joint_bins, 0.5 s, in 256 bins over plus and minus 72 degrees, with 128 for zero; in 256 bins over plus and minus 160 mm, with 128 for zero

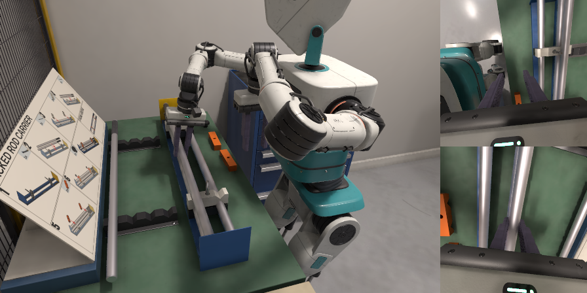R joints 97 34 -95 108 -94 84 -19, 464 -115 89, 17 1 -99, 98 5 17, 24. L joints 110 32 -74 129 119 -99 16, 265 94 221, 0 0 -100, 100 8 0, 48. Torso joints 353. Base. Camera 544 814 670, -20 -83 -51, -97 23 2

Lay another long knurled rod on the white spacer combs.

128 128 128 127 128 128 128 79 128 128 128 128 128 128 128 95 128 128 128 128
